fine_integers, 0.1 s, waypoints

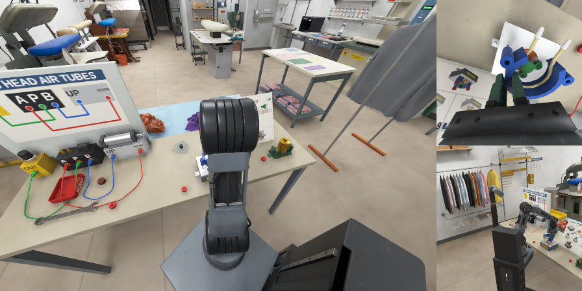R 331 -260 139, 0 0 -100, 0 100 0, 14. Base. Head -48 45. Camera -6 106 665, 47 -52 -71, -74 -67 0
33133,-25963,13888,-22,31399,50,1376,0,0,0,-8389,7896

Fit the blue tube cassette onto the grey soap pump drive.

33129,-25964,13382,123,31324,-30,645,-1,-2,3,-8368,7897
